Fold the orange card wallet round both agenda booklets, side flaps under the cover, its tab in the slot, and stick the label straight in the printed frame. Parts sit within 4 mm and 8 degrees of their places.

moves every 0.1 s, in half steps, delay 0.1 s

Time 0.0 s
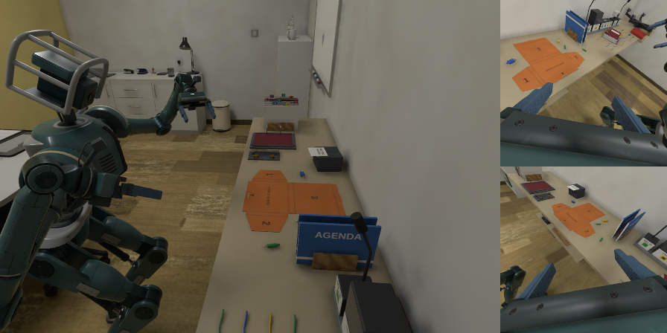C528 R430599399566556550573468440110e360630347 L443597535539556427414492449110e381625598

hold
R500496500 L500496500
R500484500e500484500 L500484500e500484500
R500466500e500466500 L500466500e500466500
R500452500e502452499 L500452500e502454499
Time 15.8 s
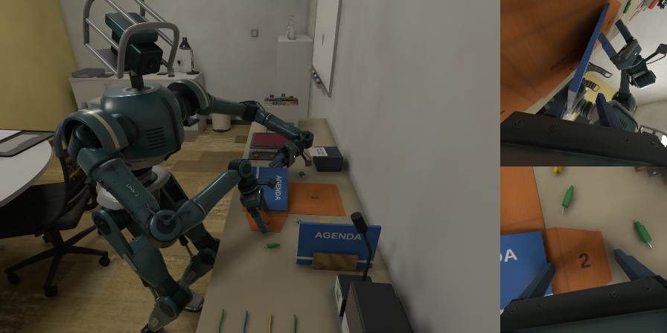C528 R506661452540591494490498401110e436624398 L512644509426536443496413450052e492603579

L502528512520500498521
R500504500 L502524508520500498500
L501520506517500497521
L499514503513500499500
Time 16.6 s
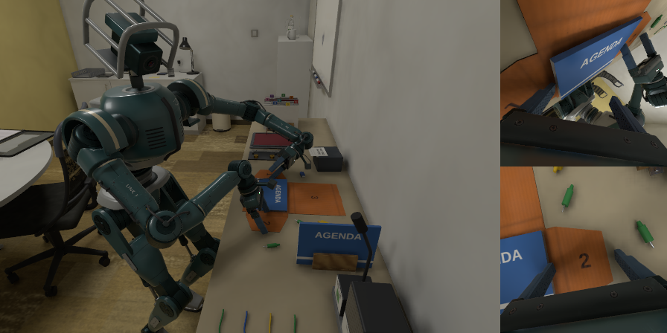C528 R506661452540591494490498401110e436624398 L512651512427549452494426433101e493602578

L501500513
L501502502
L498502489
L498502480
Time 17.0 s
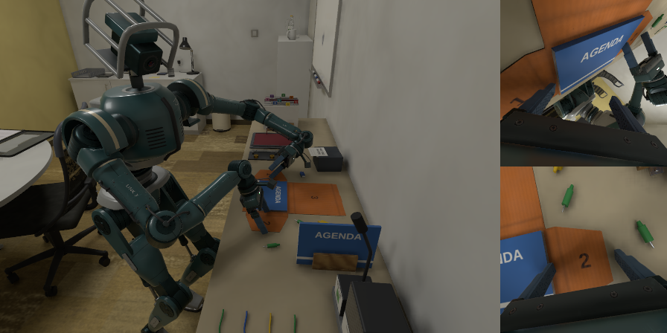C528 R506661452540591494490498401110e436624398 L512651512427549452495426433101e493602579

L500502479e507496492
hold
L499502491
hold
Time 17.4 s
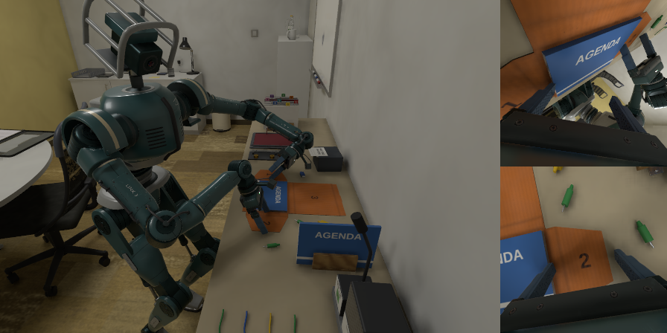C528 R506661452540591494490498401110e436624398 L512651510427549453494426433101e494601578

hold
R499470491 L499478491500498496496
R497438479499498498500 L501454481501496490483
R494432446504500491500 L501450458504490479500
R489450416508502486500 L500462431507488473480
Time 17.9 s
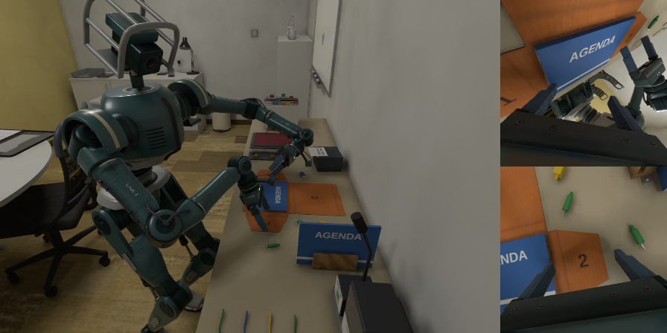C528 R506655450541591494490498400110e436622396 L513646508429552452493427432090e494599579

R484468396512504484500 L500470415510486469500
R484474392512504481500 L500472412511486466485
R484476392514502480500 L502472416509486467500
R484476392512502481500 L503474417509486467490
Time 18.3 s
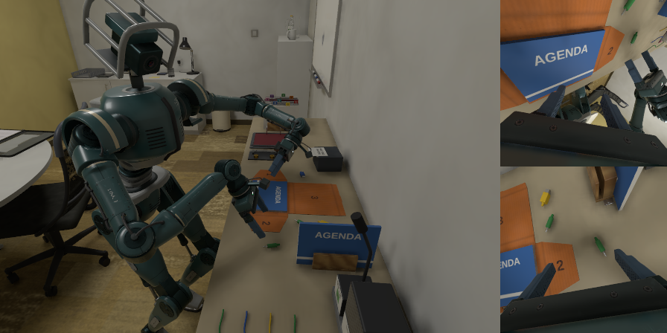C528 R503647430551586500489507401110e422620379 L512639492447569451484435426062e495595578

R485476389512504481500 L502478416512484468500
R484476392512504481500 L502482418512484468494
R484474392512502481500 L504486419509486467500
R486474391511502480500 L505488421509486467496
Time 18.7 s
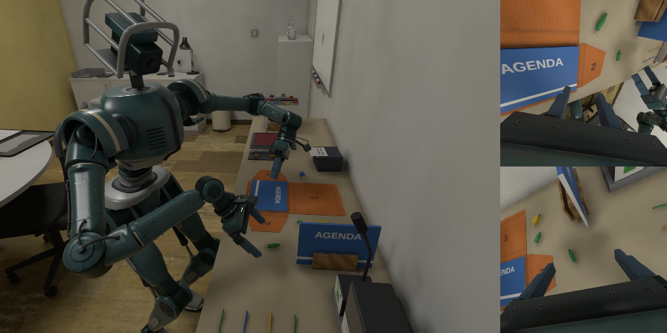C528 R499642407562578507488518402110e401616366 L513634475470583452478446419046e501593571

R485474389511504480500 L503490420511486466500
R483474390512504481500 L503492420512486468497
R483474390514504480500 L504494422512486468500
R485476393512502481500 L506494423511484466497
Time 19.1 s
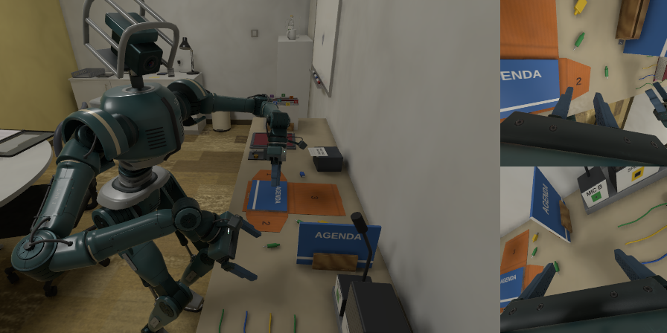C528 R495636382573567513490529405110e379606360 L513632456498591458474459413039e509590551

R486478407509502483500 L505494424511484466500e518474407
R489482425508502486500 L505492424511486466497e511474399
R494490457505502493500 L505492424512486468500
L503492425510486469497
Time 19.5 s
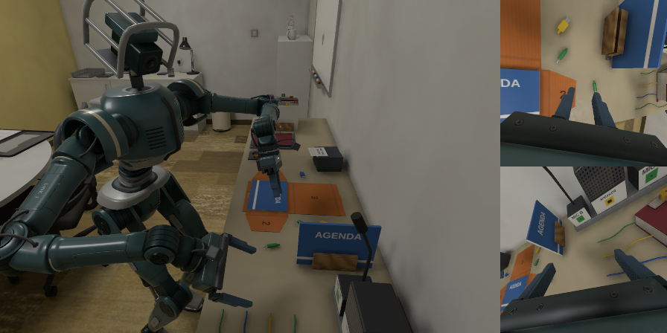C528 R493632365580558516492536407110e373602359 L514631442522591465475471408033e511586536

L503490425509486467500
R501502502500500500500 L503490425511486466497
L502490423511486466500
L503490425512486468497
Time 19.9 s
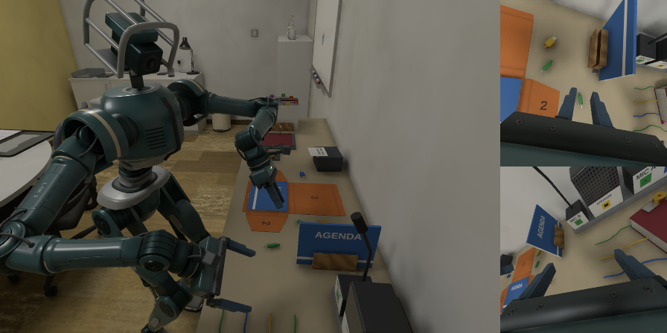C528 R493632363580557516492537407110e373602359 L515629426546586476479484404027e508582512

R498500501 L503488425512486468500
L502488427510488469500
L500490436507490473500
L500492452506492478500
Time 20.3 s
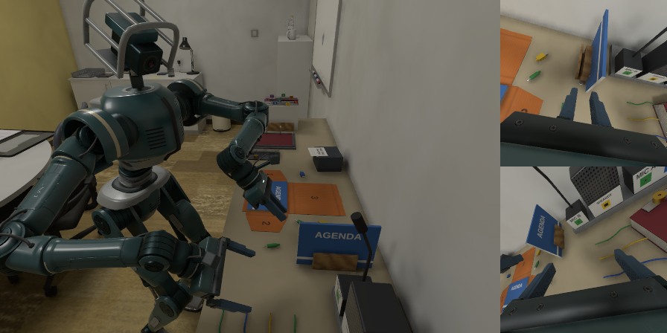C528 R493632363580557516492537408110e373602359 L515627410566574488486496401024e497579490

L500494472504494486500
L499498491501498495497
L500500500500500500497
hold
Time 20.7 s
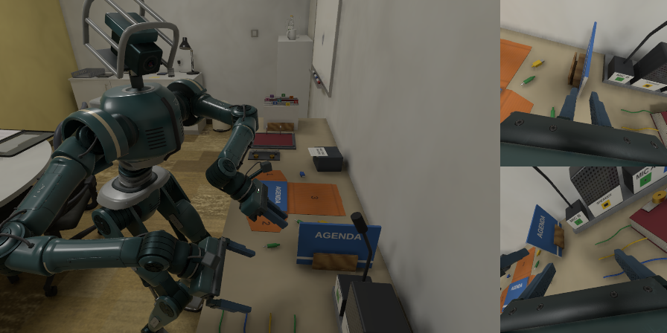C528 R493632363580557516492537408110e373602359 L515626403574567493491500400022e489579480

hold
hold
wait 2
L515522498
L530542496
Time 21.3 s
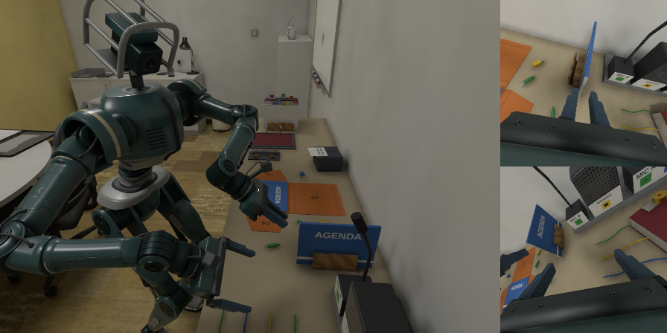C528 R493632363580557516492537408110e373602359 L515626403574567493490500400021e489580480

L541556495
L543554494
L542550497
L537538497
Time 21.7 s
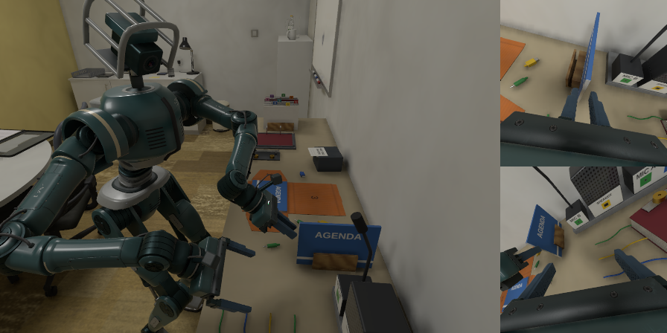C528 R493632363580557516492537408110e373602359 L523636402574567493491500400021e488585480

L533532497
L530528496
L520516498
hold
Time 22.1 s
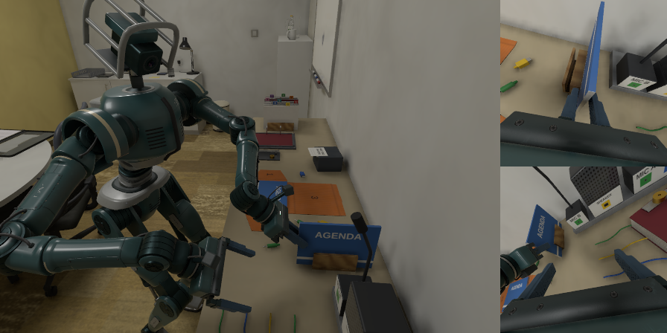C528 R493632363580557516492537408110e373602359 L531644402574567493490500400021e486589479

hold
L500500500500500500479
hold
hold
hold
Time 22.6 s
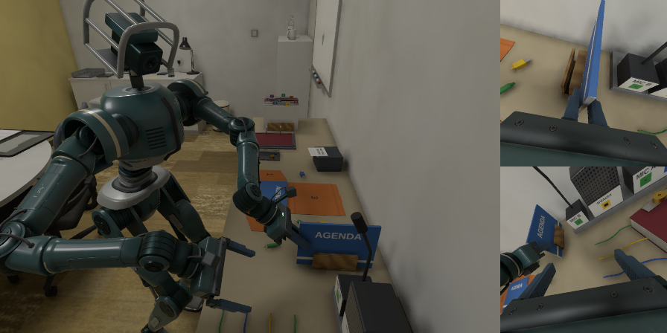C528 R493632363580557516492537408110e373602359 L531644402574567493490500400008e486589479

hold
hold
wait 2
L487470501
L474438503
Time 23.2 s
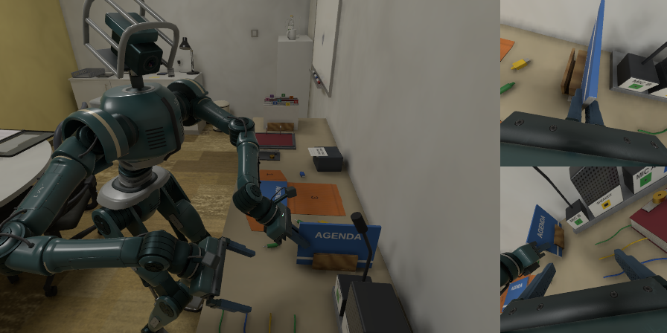C528 R493632363580557516492537408110e373602359 L531644402574567493490500400008e486589479

L467416510
L464418521498502501500
L467436551495506507500
L470454584494508513500
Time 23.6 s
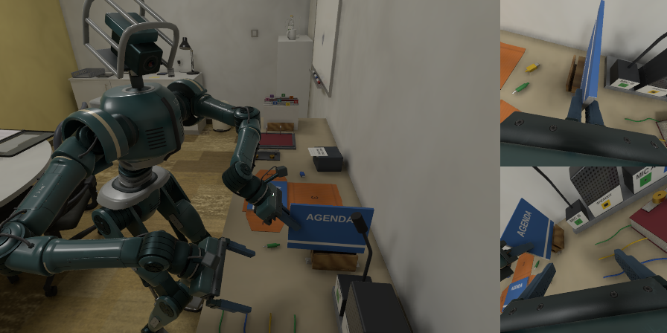C528 R493632363581557516492537408110e373602359 L523627406571569490488498401008e494579486

L472468604491508517500
L473474605492510518500
L473476605492510518500
L473478605492510518500e536488620
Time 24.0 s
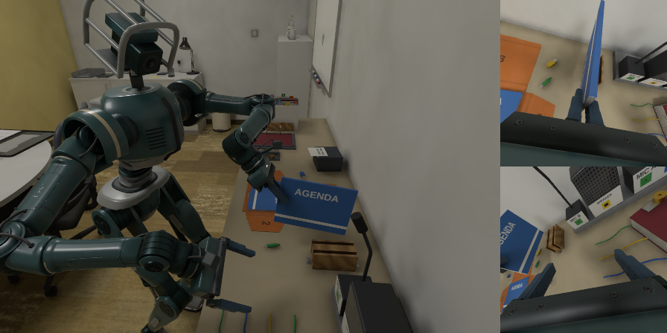C528 R493632363580557516492537408110e373602359 L517621425562576482482491402008e505577504

L475478604492510518500
R500498504 L475480604490510519500
R502496527500500504500 L476478606490512522500
R500496553500498507500 L476480603488514523500
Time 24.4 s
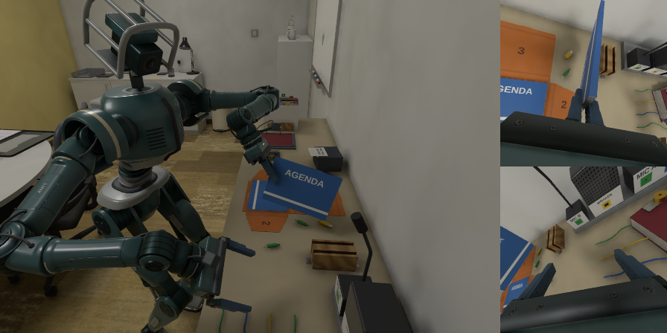C528 R493632365580558516492537408110e373602359 L512616450547583471476480405008e511576537

R502494568501496509500 L484478592485516527500
R501494571501496509500 L489480578485518530500
R501494571502496508500 L496484562486518531500
R501494571502496508500 L501488550485516530500
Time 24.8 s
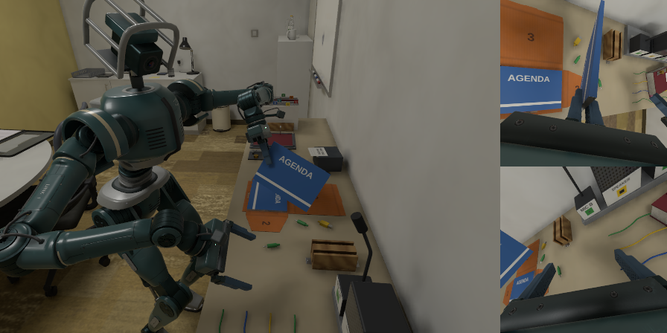C528 R493631378576562518492537407110e376603359 L509613465527587459471467410008e508578558

R502494572502496511500 L503490545485516530500
R501494571502496511500 L503494542485516530500
R501494571501496509500e536508502 L503500542485518530500
R501494571501496509500 L504504544485518530500
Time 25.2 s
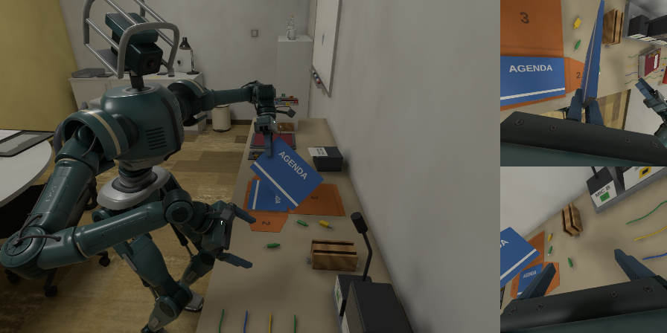C528 R493629393571567521492538408110e382606359 L509611475501585448470451418008e500581574

R500494572501496509500 L504510544485516530500
R500494572502496511500 L503514545485516530500
R500492569502496511500 L503520545485518530500
R501492571501496509500 L503524545485518530500
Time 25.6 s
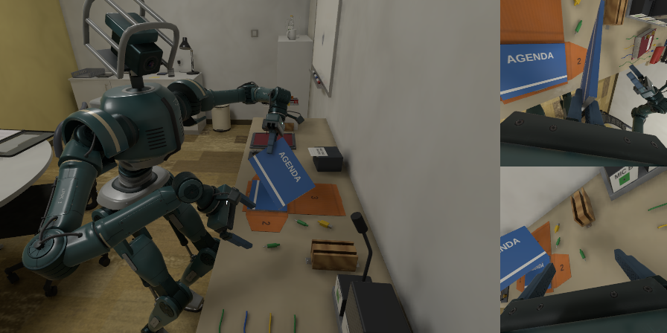C528 R493627408566571523492537408110e391609361 L510614484475577440473436428008e494584584

R501494571501496509500 L503528545485518530500
R500494572502496508500 L504532546485518530500
R500494569502496508500 L504536546485516530500
R501494571502496511500 L504540546485516530500
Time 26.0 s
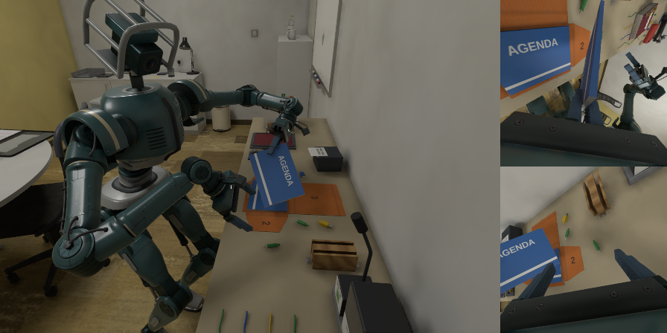C528 R493626422561575525492537408110e402611364 L511620494452562438480423439008e491587587

R501492571501496509500 L504544546485518530500
R501492571501496509500 L504546544485518530500e513526479
R501494566501496509500 L504544539487516526500e511522480
R501494557501496509500 L504536530490512519500
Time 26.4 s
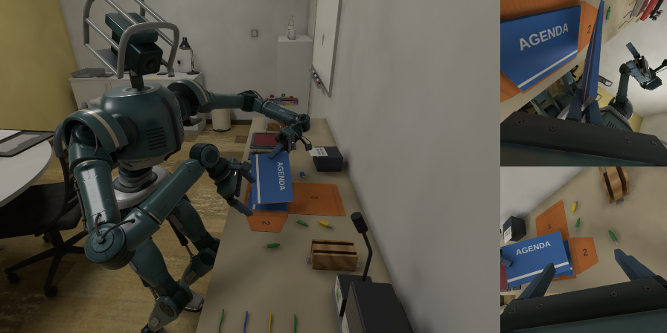C528 R494624437555579527492537408110e415613370 L512629503433542439492414450008e491592585

R499496535 L501522518494506510500
hold
hold
hold
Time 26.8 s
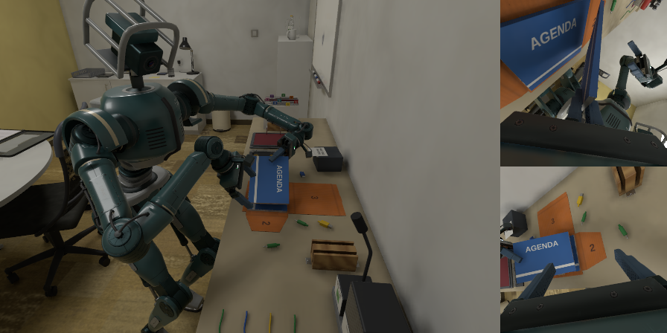C528 R494624443553580527492537407110e423613374 L512633506428535440496412453008e493595582

hold
R510520501490500503500 L500500500498500501500
R520542502481500506500
R529558506474498510500 L500504500499502503500
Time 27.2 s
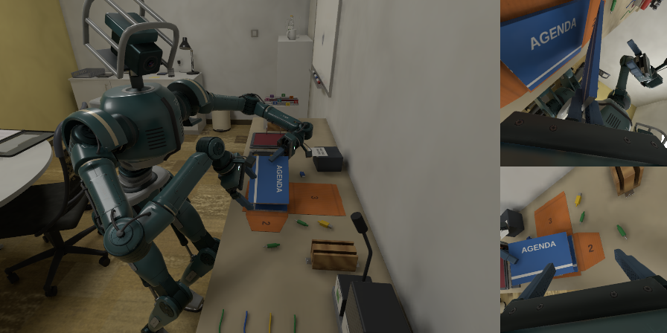C528 R495626443551582524491533406110e423613375 L512633506428535440496412453008e493595582

R531564505469500511500 L500506500
R533566504468500512500 L499508498
R531566505469500511500 L499508498
R526572508473500509500 L500508500
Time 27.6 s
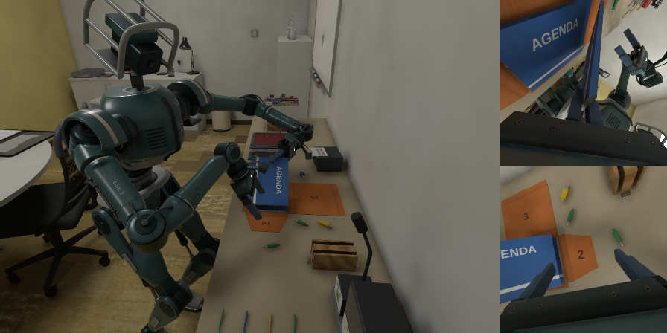C528 R502640444544590505490511401110e432612382 L512635506427535441496412453008e493596581

R520580511479500507500 L500508500
R511574512487500505500 L500508500499502503500
R504558511 L499506498
R501534509 L499504498
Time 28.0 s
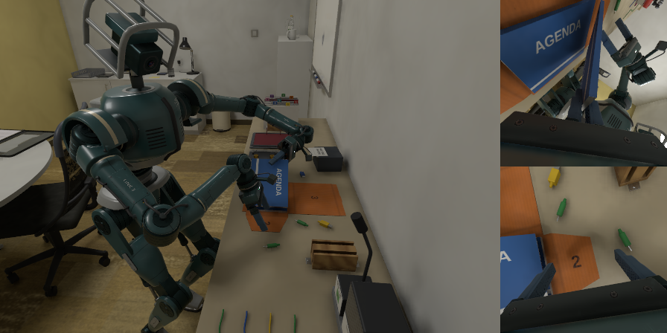C528 R505655447540591493490497401110e438615390 L512636506426534442496412453008e493597580

hold
hold
R500500500
hold
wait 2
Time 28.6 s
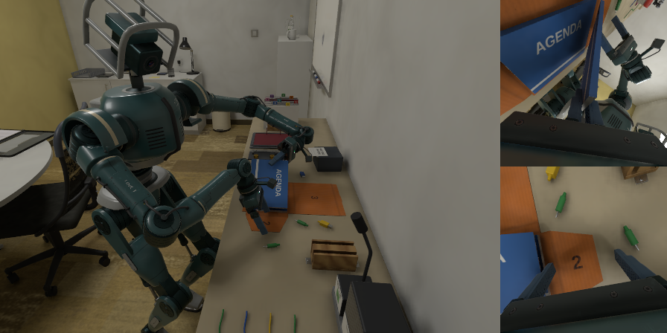C528 R506658447540591494490497401110e437617391 L512637506426534442496412453008e494597580

R500502504 L500506500
R500506512500498500500 L500514500
R499506514 L500512500
R501504513 L500506500500500500510
R502504511
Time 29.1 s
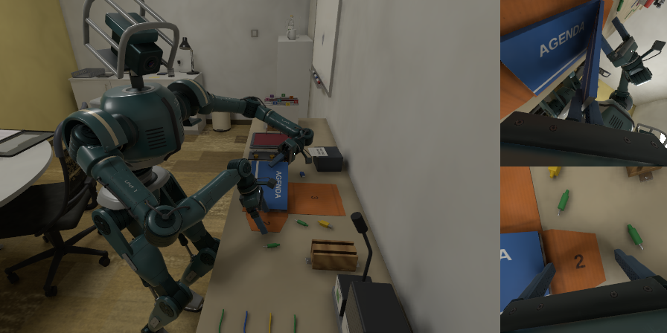C528 R506659449540591494491497400110e438617392 L512639506426534442497412453008e494598579

R501504509 L501500502500500500522
R501504506 L501502506
R501504506 L502508511502500499521
R500510504 L501518513506500499500
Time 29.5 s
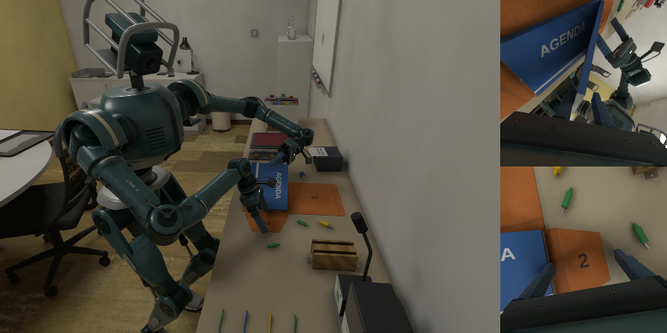C528 R506660451540591494490497400110e439618394 L512639506426534442496412453033e494598580

R499512503 L502526515513500499521
R499510503 L502530515518500499500
L502528512520500498521
L502526508520500498500
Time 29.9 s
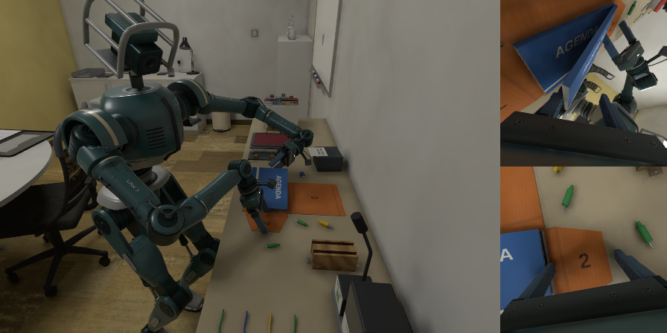C528 R506661452540591494490498400110e438618394 L512644509426539445496416446063e494598580

L501522506517500497521
L500518504513500499500
L499516503512500500514
L500506504509500499500
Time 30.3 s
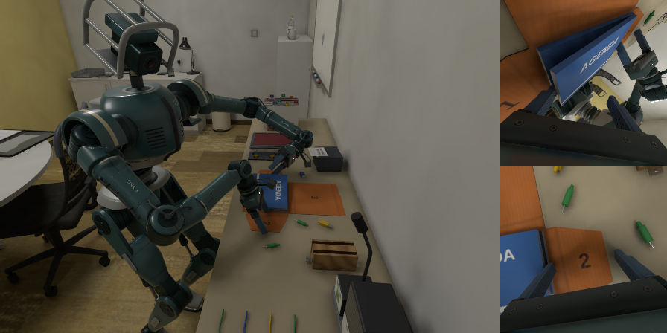C528 R506661452541591494490498400109e438618394 L512649511427547450494423436093e494598579

L502496508
L502490512
L502492512
L501496502
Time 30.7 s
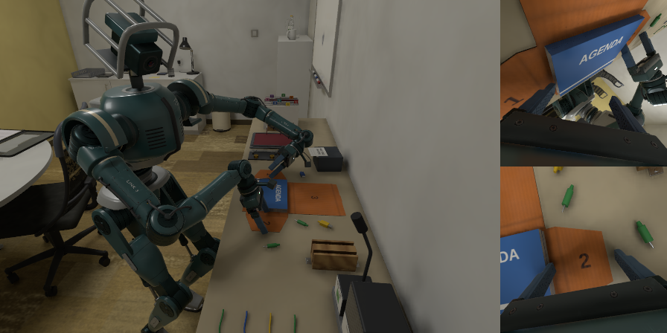C528 R506661452541591494490498400110e438618394 L512649512427549452494426433101e494598579

L498500489
L498502480
L498504480
L499502487
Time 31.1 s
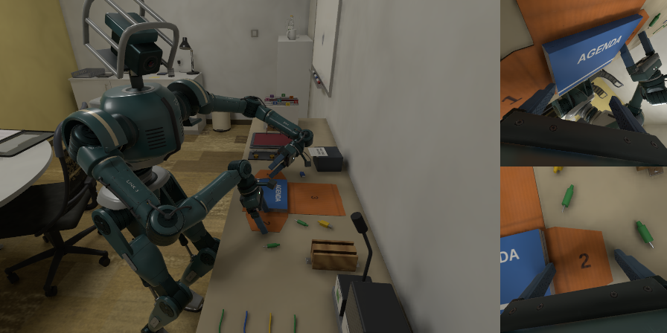C528 R506661452541591494490498400110e438618394 L512649511427549452494426433101e494598579

hold
hold
hold
R500472500 L498482501500494500500
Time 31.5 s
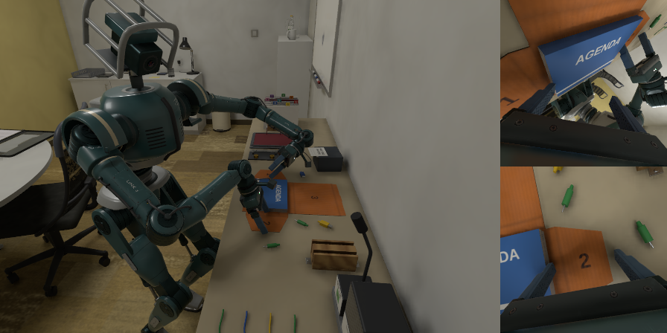C528 R506661452541591494490498400109e438618394 L512649510427550453494427432101e495598578

R501444497501504502500 L501464509504488502503
R501444495506516506500 L502466512509480504500
R499468494510526510500 L502484511515472505500
R498486492513532511500 L502496508517470506500
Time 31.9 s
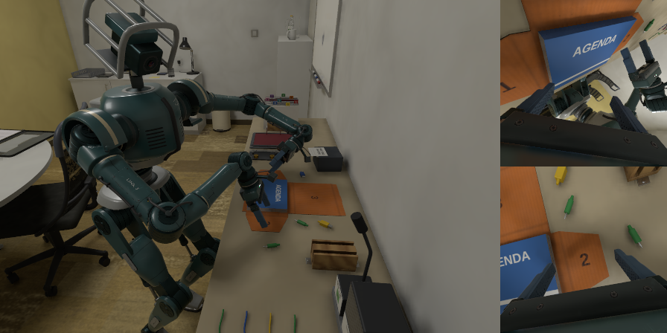C528 R506653451539592494486500401110e440615394 L512643511430551449500430429104e493595582

R498490492515534510500 L503500510519468505500
R498492492516532512500 L502500508519468505500
R499492494514532513500 L502500508519468505503
R499492494514532513500 L502500508517468506500
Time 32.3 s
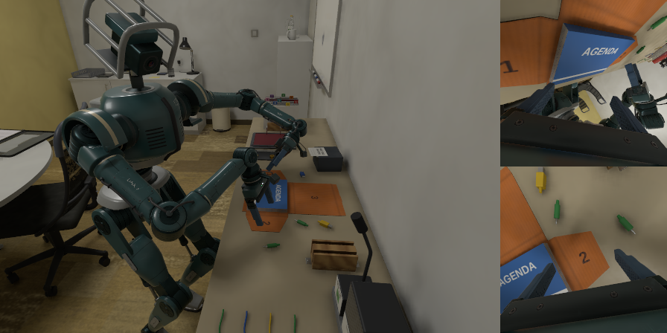C528 R505650450530595496463508407110e441616396 L513643513441556442520440422104e488591589

R497492495513532511500 L503498510517468506500
R499492494513532511500 L503498510519470505500
R500492496513532511500 L503498510519470505500
R499494494513532511500e502494499 L503500510519468505500
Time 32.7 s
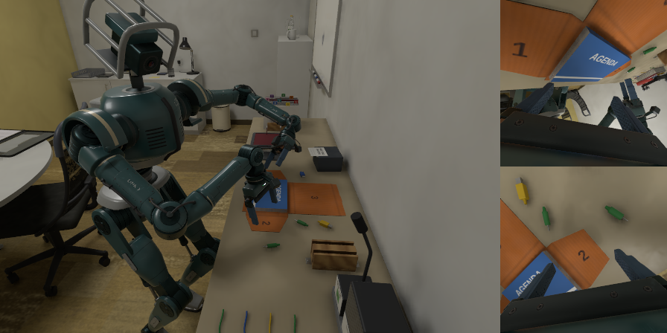C528 R505649448521598500442513420110e441617397 L514643515453562438540452422107e483587594

R497494495515532510500e502488492 L502500512519468505500
R499494494515532510500 L504502516519468505500
R499496494514532513500 L504504519519468505503
R499498494514532513500 L503506521519468505500
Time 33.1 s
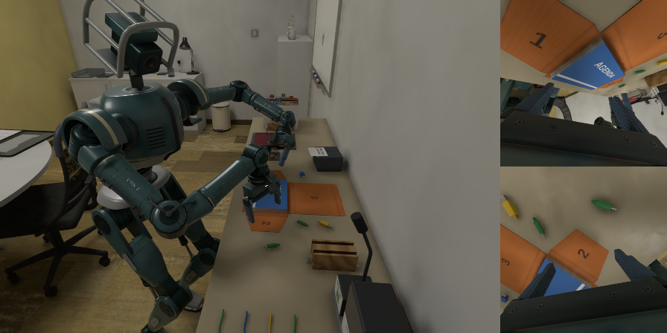C528 R505647447514599507424515437110e441616397 L514643517465570437559465427107e478583598

R500500496513530511500 L501506522519470505500
R500502493513530511500 L502508527519470505500
R500504493514532513500e495500491 L502510531519468505500
R500504493516532512500e496494484 L501512534519468505500
